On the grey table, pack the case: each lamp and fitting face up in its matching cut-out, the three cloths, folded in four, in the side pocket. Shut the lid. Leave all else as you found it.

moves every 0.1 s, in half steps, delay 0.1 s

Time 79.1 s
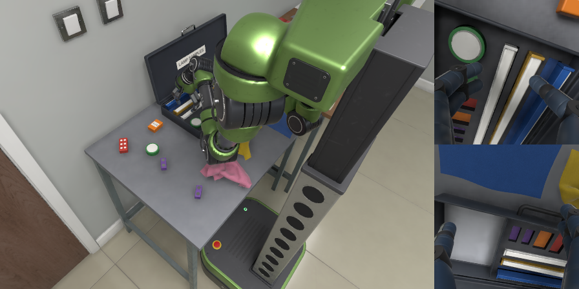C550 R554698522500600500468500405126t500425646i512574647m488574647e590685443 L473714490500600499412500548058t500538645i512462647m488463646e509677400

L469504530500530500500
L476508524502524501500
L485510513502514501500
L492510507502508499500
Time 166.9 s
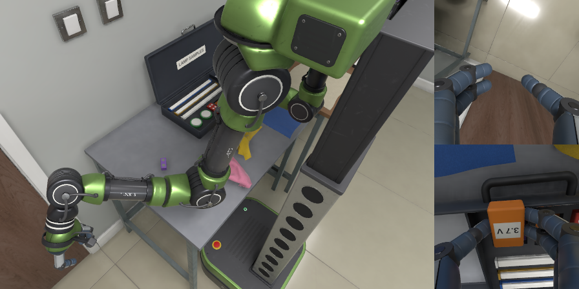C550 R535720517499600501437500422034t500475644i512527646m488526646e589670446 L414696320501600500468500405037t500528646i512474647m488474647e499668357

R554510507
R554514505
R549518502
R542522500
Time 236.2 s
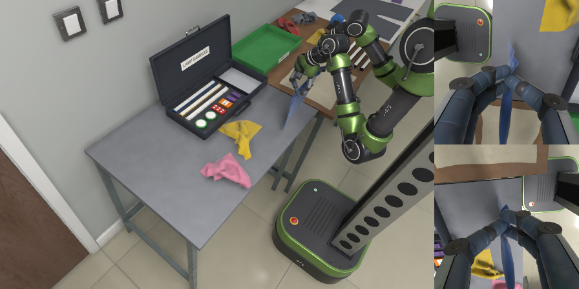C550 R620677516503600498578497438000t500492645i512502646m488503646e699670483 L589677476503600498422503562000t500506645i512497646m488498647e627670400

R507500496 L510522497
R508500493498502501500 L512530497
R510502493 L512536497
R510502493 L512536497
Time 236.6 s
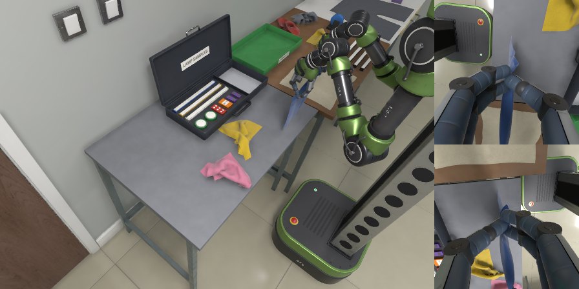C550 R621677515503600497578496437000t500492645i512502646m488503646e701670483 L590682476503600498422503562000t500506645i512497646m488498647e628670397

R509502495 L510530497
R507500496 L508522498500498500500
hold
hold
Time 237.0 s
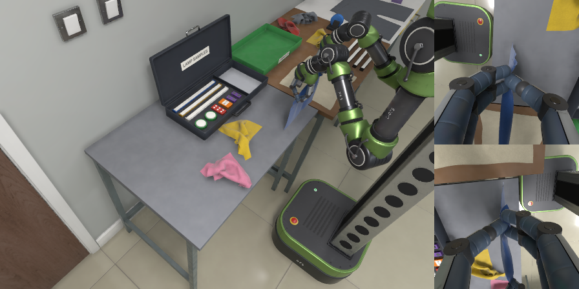C550 R622677514502600497578496437000t500492645i512502646m488503646e702670483 L591686475502600498422503562000t500506645i512497646m488498647e629670394

hold
hold
hold
hold
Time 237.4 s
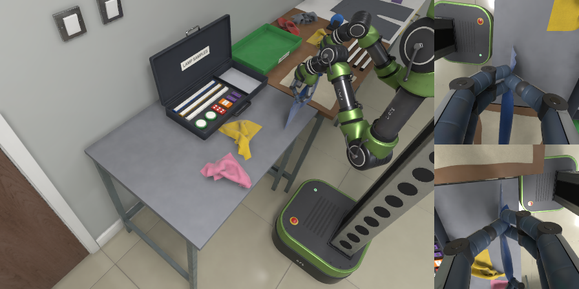C550 R622677514503600497578496437000t500492645i512502646m488503646e702670483 L591686475503600498421503562000t500506645i512497646m488498647e629670394

L503500497
hold
hold
hold
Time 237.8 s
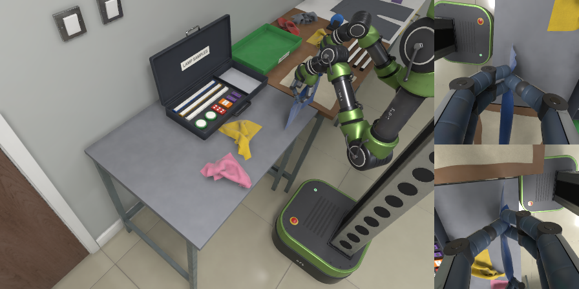C550 R622677514503600497578496437000t500492645i512502646m488503646e702670483 L592686475503600498421503562000t500506645i512497646m488498647e629670393

L502498499
hold
hold
hold
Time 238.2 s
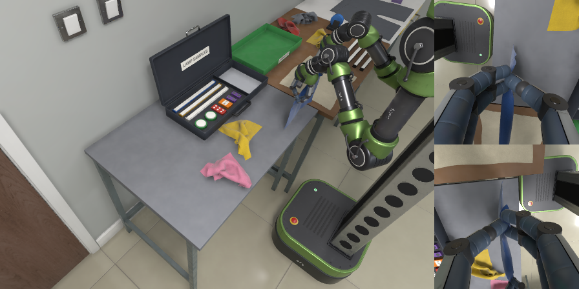C550 R622677514503600497578496437000t500492645i512502646m488503646e702670483 L592686475503600498421503562000t500506645i512497646m488498647e629670394

hold
hold
hold
hold
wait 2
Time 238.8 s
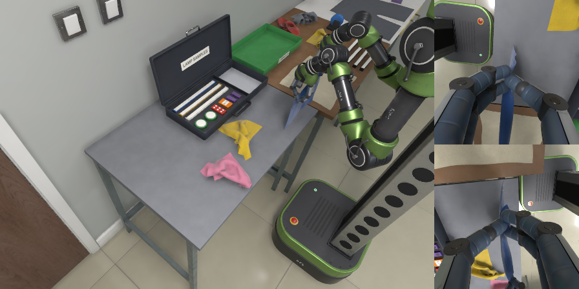C550 R622677514503600497578496437000t500492645i512502646m488503646e702670483 L592686475503600498421503562000t500506645i512497646m488498647e629670394

hold
R498500501 L498498499
R492500502 L490498501
R481502506 L481498506
R472504510502498499500 L471498508
R467508514 L464500513
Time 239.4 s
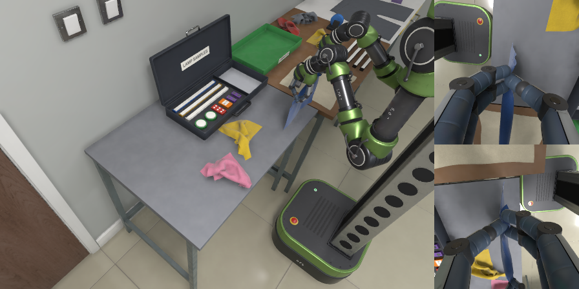C550 R620678515503600497578496437000t500492645i512502646m488503646e699670483 L589686476503600498421504562000t500506645i512497646m488498647e628670396

R463512517 L461504516502502499500
R464518519 L462512519
R465524523 L465520523
R467530524 L467526524501500502500
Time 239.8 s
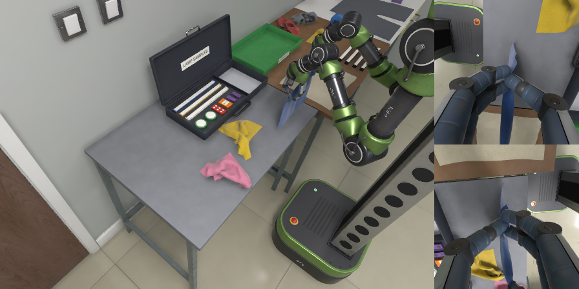C550 R614680518503600498578496438000t500492645i512502646m488503646e694670485 L583687479503600498422504562000t500506645i512497646m488498647e627670400

R468532526 L467532524
R467536524 L467534524
R467536524 L467536524
R469538524 L469538524
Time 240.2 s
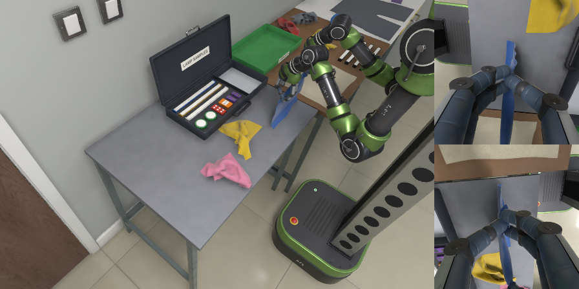C550 R608686523503600498578496438000t500492645i512502646m488503646e691670486 L577693484503600498422503562000t500506645i512497646m488498647e625670403

R471538523 L469538524
R471538523 L471538523
R471536523 L471538523
R471536523 L471536523
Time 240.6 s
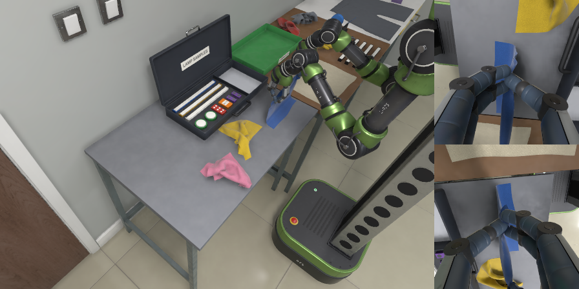C550 R602693527503600498578496438000t500492645i512502646m488503646e688670488 L571700488503600498422503562000t500506645i512497646m488498647e623670406

R473534521 L473534522
R473532521 L475532520
R475530520 L475530520
R476530519 L476530519
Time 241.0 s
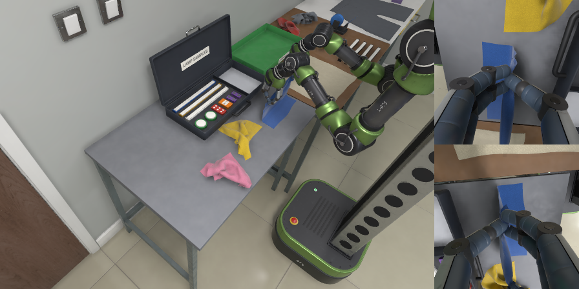C550 R597699531503600498578496438000t500492645i512502646m488503646e685669489 L566706492503600498422503562000t500506645i512497646m488498647e621669410

R476528519 L476530517
R476526517 L476528517
R480526516 L478524517
R483520513 L483520513
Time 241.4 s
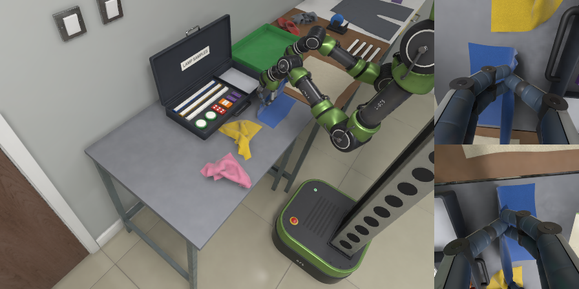C550 R593705535503600498578496438000t500493645i512502646m488503646e681669491 L562711496503600498422503562000t500506645i512497646m488498647e618669413

R488514510 L488514510
hold
hold
hold
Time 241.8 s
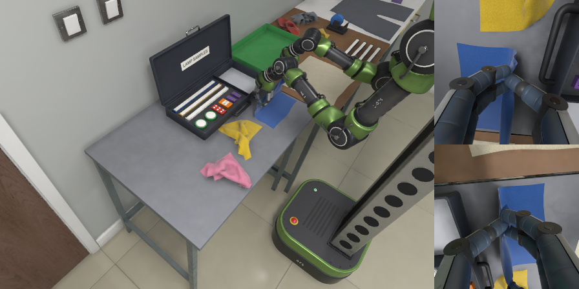C550 R591707537503600498578496438000t500493645i512502646m488503646e680668492 L560714497502600498422503562000t500506645i512497646m488498647e617668414

hold
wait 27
R505502496 L505500496
R508506493 L510500493
R516512489 L520502484
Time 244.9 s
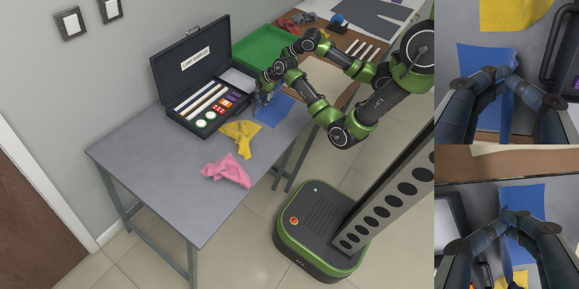C550 R591707536503600498578496438000t500493645i512502646m488503646e681668491 L560714497502600498422503562000t500506645i512497646m488498647e618668414

R521518486 L529502477
R526522482501500502500 L534504473499500498500
R527524479 L536506473
R527524479 L533506476
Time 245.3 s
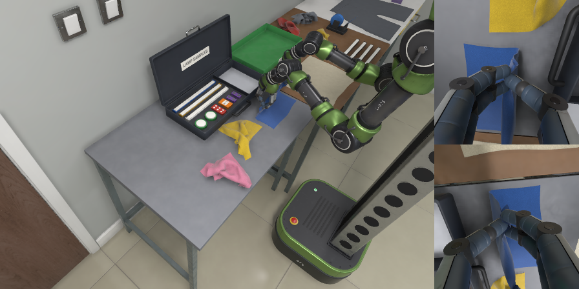C550 R594711534502600498578497438000t500493645i512502646m488503646e686669489 L564715494503600498422503562000t500506645i512497646m488498647e621669409

R526524482 L529508479
R524522483 L526508482
R524522483 L526508482
R524522481 L524508483
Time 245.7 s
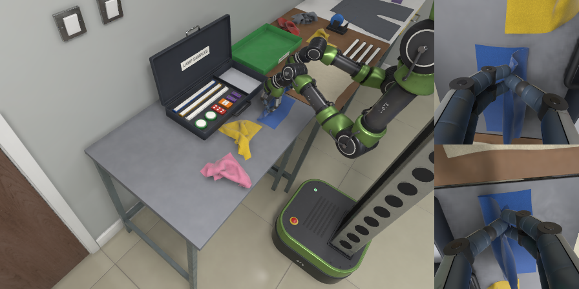C550 R599715531502600498578497438000t500493645i512502646m488503646e691670487 L569716490503600498422504562000t500506645i512497646m488498647e624670405

R524522481 L524508481
R524522483 L524508481
R522522483 L524508481
R522522483 L522508483
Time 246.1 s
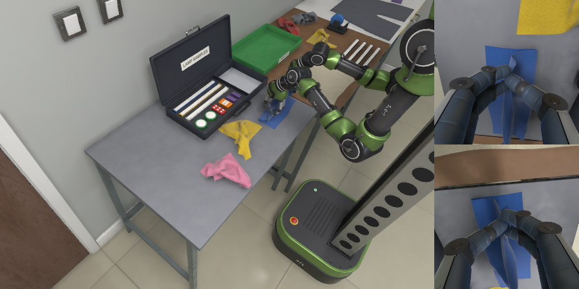C550 R602719528502600498578497438000t500493645i512502646m488503646e695670485 L573718487503600498422504562000t500506645i512497646m488498647e626670401

R520518484 L521508486
R517514487 L516506489
R512510490 L512504490
hold
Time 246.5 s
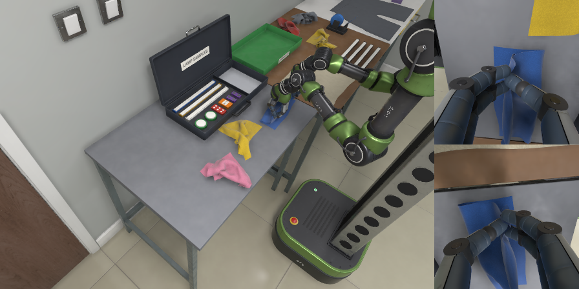C550 R606722526502600498578497438000t500493645i512502646m488503646e699670484 L576719485503600498422504562000t500506645i512497646m488498647e628670398

R503502497
hold
hold
hold
hold
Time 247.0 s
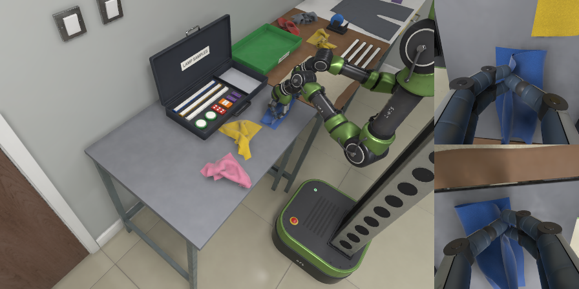C550 R606723525502600498578497438000t500493645i512502646m488503646e699670483 L577719484503600498422504562000t500506645i512497646m488498647e628670398

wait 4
R504500499 L505500496
R505500496 L508500493
R508502493500502500500 L513500488
R510504491 L518500484501498502500
R508508491 L518502484
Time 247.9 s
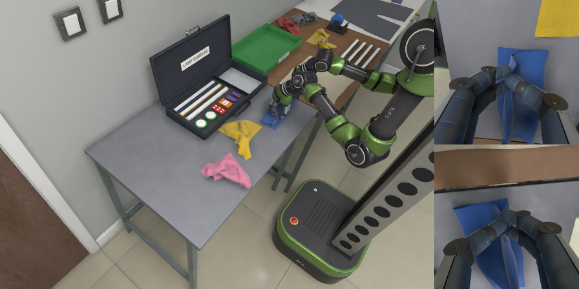C550 R607723524502600498578497438000t500493645i512502646m488503646e700670483 L579720483503600498422504562000t500506645i512497646m488498647e629670396

R507510494 L515506487
R501512498 L508512493
R499514502 L501516498
R493514506 L495518504
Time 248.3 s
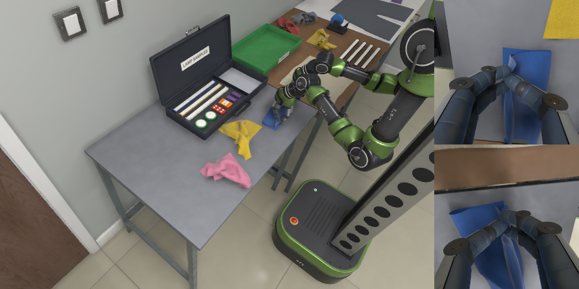C550 R608725524502600498578497437000t500493645i512502646m488503646e701670483 L580721481502600498421503562000t500506645i512497646m488498647e630670394

R492512507 L490518507
R488508510 L486516510
R488506510 L484514511
R486504510 L483512513
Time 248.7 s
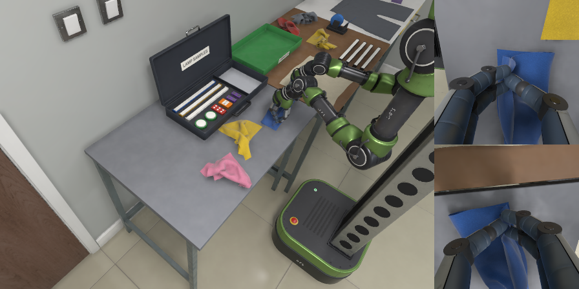C550 R606727526502600498578497437000t500493645i512502646m488503646e698670484 L578725483503600498421503562000t500506645i512497646m488498647e629670396

R484504511 L483512513
R485504513 L483512513
R485504513 L483512513
R485502513 L481508514
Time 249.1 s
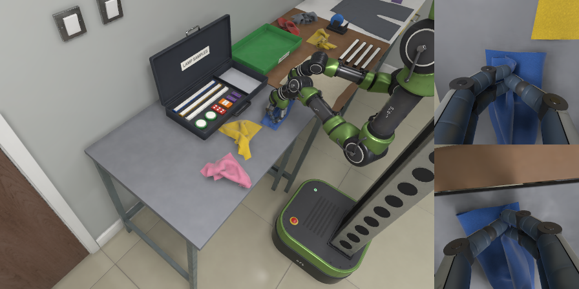C550 R603728528502600498578497437000t500493645i512502646m488503646e695670485 L575727486503600498421503562000t500506645i512497646m488498647e627670399

R484502511 L481508514
R486502510 L481508514
R488502510 L483506513
R490500509 L488504510
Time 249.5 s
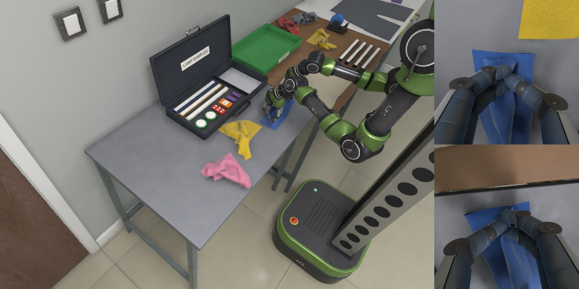C550 R600729530502600498578497437000t500493645i512502646m488503646e692670486 L571728488503600498421503562000t500506645i512497646m488498647e625670403

R493498506 L493504506
L497502503
L498500501
hold
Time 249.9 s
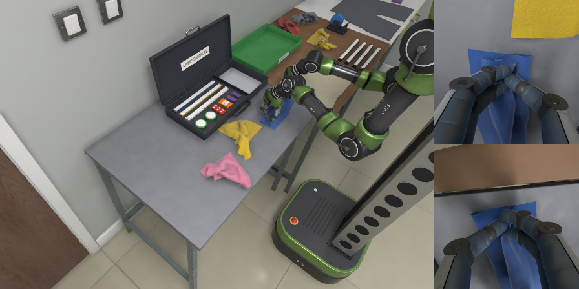C550 R599729531502600498578497437000t500493645i512502646m488503646e691670487 L570729489503600498421503562000t500506645i512497646m488498647e624670404

hold
R499500498
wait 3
R502498499
R504498499 L503498497
R507496496 L505494496
R510494491499500498500 L510490493
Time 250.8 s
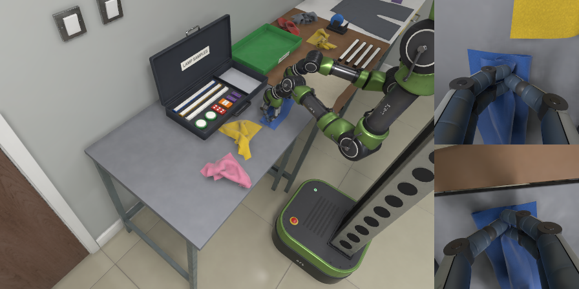C550 R599729531502600498578497437000t500493645i512502646m488503646e691670487 L570729489503600498421503562000t500506645i512497646m488498647e625670404

R516490485 L515482487
R522486481 L520476484
R527482478 L525472480498502501500
R529482477500498500500 L527472479
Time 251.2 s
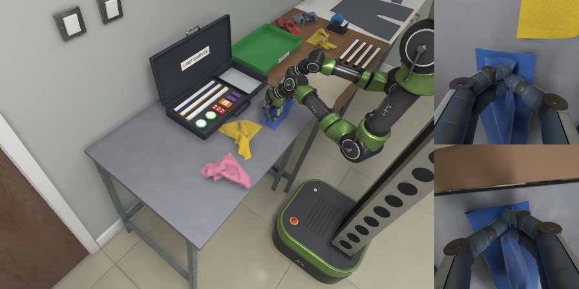C550 R602727528503600498578496437000t500493645i512502646m488503646e694670485 L573726487502600498421503562000t500506645i512497646m488498647e626670401

R529484477 L527472478
R529488477 L529478477
R528492475 L530484475499500498500
R530496475 L532490474
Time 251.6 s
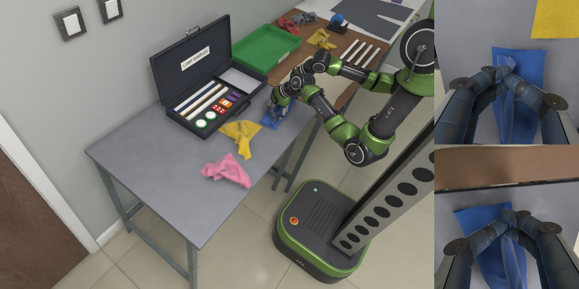C550 R607725525503600498578496438000t500493645i512502646m488503646e700670483 L577722484502600498422503562000t500506645i512497646m488498647e629670396

R530498475 L535494471
R533500476 L535496471
R533500476 L535496471
R531502476 L534498473
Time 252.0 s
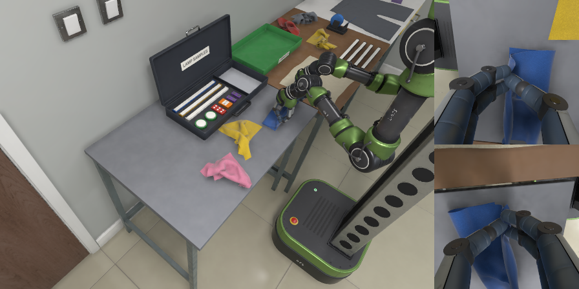C550 R612725520503600498578496438000t500493645i512502646m488503646e706670481 L583721479503600498422504562000t500506645i512497646m488498647e631670390

R527502478 L533500476
R524506481 L527504478
R517510487 L518510484
R510514493 L512516490
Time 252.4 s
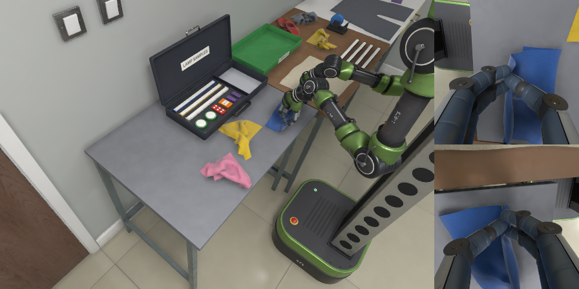C550 R616725517503600498578496438000t500493645i512502646m488503646e711669480 L588721475503600497422504562000t500506645i512497646m488498647e633669385

R503516497 L504520499
R500516500 L497520503
R495512504 L490520507
R495510504 L486520510
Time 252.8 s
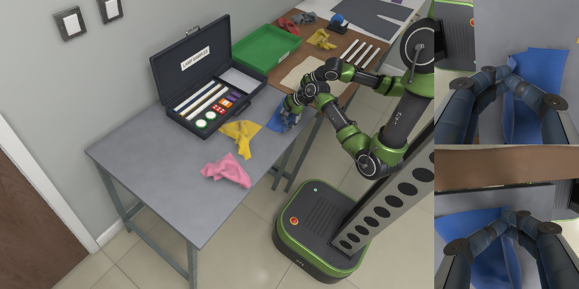C550 R617728516503600498578496438000t500493645i512502646m488503646e710669480 L589725475503600497422504562000t500506645i512497646m488498647e633669385

R493506506 L486518510
R493506506 L486518510
R493504506 L486516510
R495504504 L488514510
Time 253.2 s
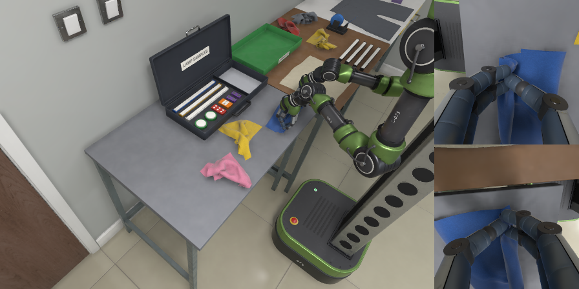C550 R615730518503600498578496438000t500493645i512502646m488503646e709669480 L586728477503600497422504562000t500506645i512497646m488498647e632669388

R497502503 L492510507
R498502501 L495506504
R500500500
L500502500
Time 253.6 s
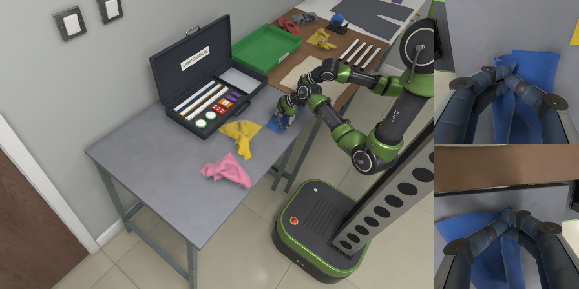C550 R614730518503600498578496438000t500493645i512502646m488503646e708669480 L584730478503600497422504562000t500506645i512497646m488498647e631670390

L500500500
hold
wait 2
R496494501 L498494501
R492486507 L495488504
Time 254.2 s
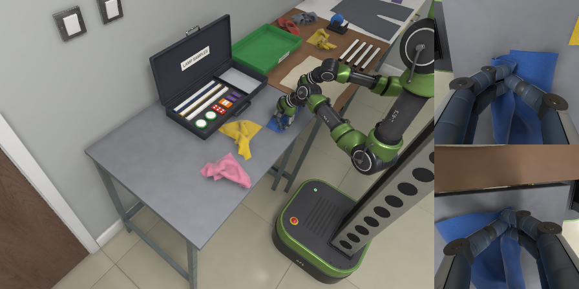C550 R614730518503600498578496438000t500493645i512502646m488503646e708669480 L584730478503600497422504562000t500506645i512497646m488498647e631670390

R481476514 L486478510
R474468518 L479470514
R467462522 L474464518
R462460526 L473464521
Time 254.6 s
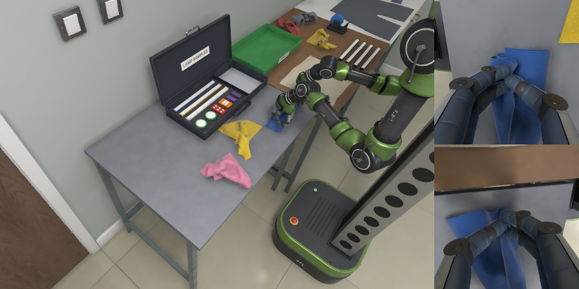C550 R611726521503600498578496438000t500493645i512502646m488503646e703670482 L581726480503600497422504562000t500506645i512497646m488498647e630670393

R458464529 L467466524502500501500
R457470531 L464474525
R454480534502502501500 L458482529
R452490537 L455490532
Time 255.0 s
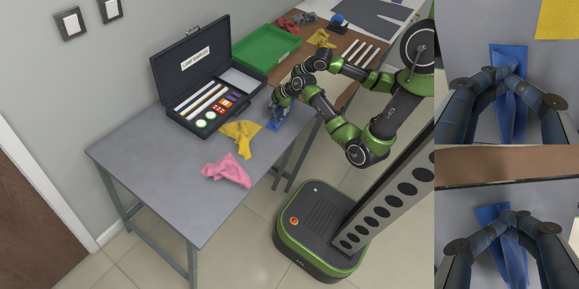C550 R603721526503600498578496438000t500493645i512502646m488503646e695670485 L575721484503600498422503562000t500506645i512497646m488498647e627670399

R451496537 L454494534
R449498538 L452496535
R450500535 L454498534
R452502535 L456500534
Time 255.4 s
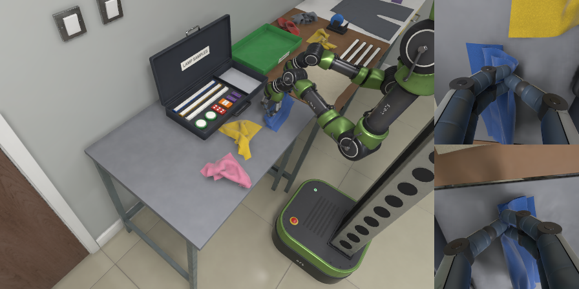C550 R595720533503600498578497437000t500493645i512502646m488503646e685669489 L567720491503600498422503562000t500506645i512497646m488498647e622670407

R458508529 L461506530
R466514525 L466514525
R476522519 L473522521
R482524516 L478524517
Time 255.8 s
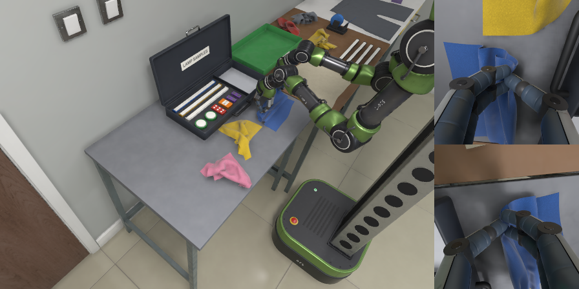C550 R587722538503600498578497437000t500493645i512502646m488503646e678668493 L560722496503600498422503562000t500506645i512497646m488498647e618669413

R488522510 L484520511
R492514507 L490514507
R497508503
hold
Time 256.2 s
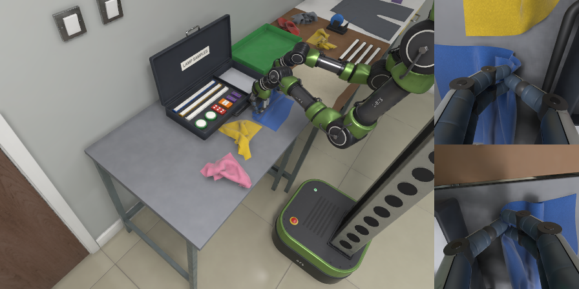C550 R585726540503600498578497437000t500493645i512502646m488503646e676667494 L557726498503600498422503562000t500506645i512497646m488498647e616668415

L502500499
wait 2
Rt500520489i500484491m500485492 Lt500480489i500515492m500516491
Rt500508495i500496496m500496496 Lt500492495i500504497m500504496
Rt500495500i500510500m500509500 Lt500507499i500491499m500490499
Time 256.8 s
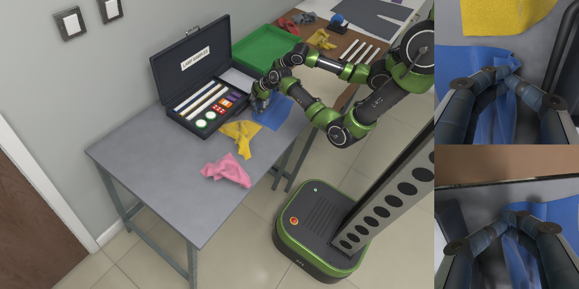C550 R585726540503600499578497437000t500492645i512503646m488504646e676667494 L557726498502600498422503562000t500506645i512496646m488497647e616668415

Rt500489501i500512500m500513500 Lt500512501i500487501m500486500
Rt500488502i500515501m500514501 Lt500514502i500486501m500485500
Rt500492501i500509501m500509501 Lt500508501i500492501m500491500
Rt500498500m500503500 Li500497500m500497500
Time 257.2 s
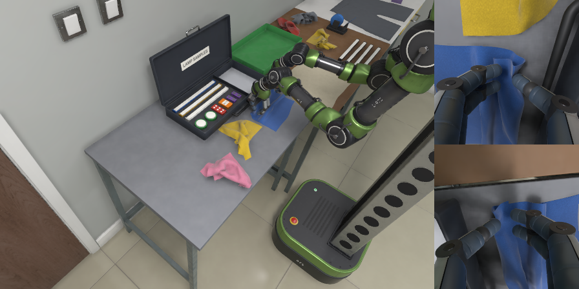C550 R585726540503600499578497437018t500482646i512517647m488517646e676667494 L557726498502600498422503562018t500518646i512483647m488483646e616668415

hold
Ri500499500 Lt500499500
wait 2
R501492498 L501492498
R503484497498498501500 L503486497
R510474491i500501500 L508476491
